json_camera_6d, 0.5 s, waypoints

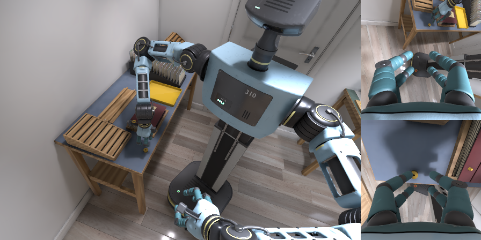R -183 108 960, -11 67 74, 23 -71 67, 31, tips 19 -23 131, 19 24 131, -19 23 131, -19 -23 131. L 19 246 533, -39 4 92, 53 -81 26, 31, tips 19 24 131, 19 -23 131, -19 -23 131, -19 23 131. Base. Camera 1667, 11 -67 -73
{"right": {"position": [-0.183, 0.108, 0.960], "rotation": [-0.968, -0.240, 0.072, 0.225, -0.707, 0.670], "gripper": 0.031, "thumb": [0.019, -0.023, 0.131], "index": [0.019, 0.024, 0.131], "middle": [-0.019, 0.023, 0.131], "ring": [-0.019, -0.023, 0.131]}, "left": {"position": [0.019, 0.246, 0.533], "rotation": [-0.754, -0.588, -0.293, 0.531, -0.808, 0.255], "gripper": 0.031, "thumb": [0.019, 0.024, 0.131], "index": [0.019, -0.023, 0.131], "middle": [-0.019, -0.023, 0.131], "ring": [-0.019, 0.023, 0.131]}, "base": [0.000, 0.000, 0.000]}

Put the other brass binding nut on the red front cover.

{"right": {"position": [-0.168, 0.137, 0.958], "rotation": [-0.991, -0.128, -0.038, 0.069, -0.733, 0.676], "gripper": 0.031, "thumb": [0.019, -0.023, 0.131], "index": [0.019, 0.024, 0.131], "middle": [-0.019, 0.023, 0.131], "ring": [-0.019, -0.023, 0.131]}, "left": {"position": [0.019, 0.246, 0.533], "rotation": [-0.753, -0.588, -0.294, 0.532, -0.808, 0.255], "gripper": 0.031, "thumb": [0.019, 0.023, 0.131], "index": [0.019, -0.024, 0.132], "middle": [-0.019, -0.023, 0.131], "ring": [-0.019, 0.023, 0.131]}, "base": [0.000, 0.000, 0.000]}
